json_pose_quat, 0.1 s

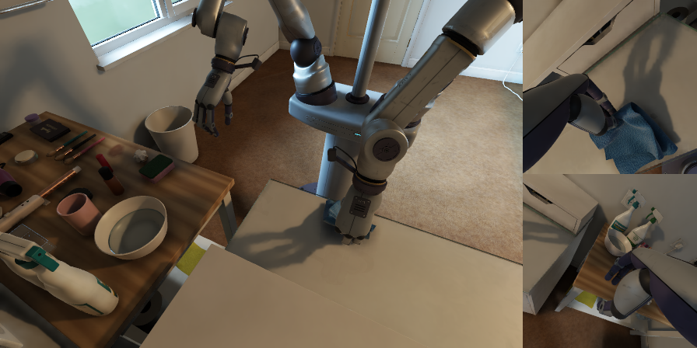R 477 -261 915, 1 0 -100, 100 -5 1, 44, tips 17 21 137, 25 82 138, 6 81 138, -15 82 133. L 538 160 795, -32 -3 -95, -94 -12 32, 0, tips 16 -40 137, 23 -56 138, 6 -56 138, -12 -52 134. Camera 924 191 1358, -56 -40 -73, -54 84 -5
{"right": {"position": [0.477, -0.261, 0.915], "rotation": [0.002, 0.724, 0.690, 0.001], "gripper": 0.044, "thumb": [0.017, 0.021, 0.137], "index": [0.025, 0.082, 0.138], "middle": [0.006, 0.081, 0.138], "ring": [-0.015, 0.082, 0.133]}, "left": {"position": [0.538, 0.160, 0.795], "rotation": [0.121, 0.739, -0.654, -0.110], "gripper": 0.000, "thumb": [0.016, -0.040, 0.137], "index": [0.023, -0.056, 0.138], "middle": [0.006, -0.056, 0.138], "ring": [-0.012, -0.052, 0.134]}}

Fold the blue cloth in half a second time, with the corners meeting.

{"right": {"thumb": [0.017, 0.020, 0.137], "middle": [0.005, 0.082, 0.138]}, "left": {"position": [0.565, 0.163, 0.779], "rotation": [0.123, 0.739, -0.654, -0.110], "thumb": [0.020, -0.071, 0.123], "index": [0.021, -0.037, 0.129], "middle": [0.005, -0.046, 0.133], "ring": [-0.012, -0.053, 0.134]}}
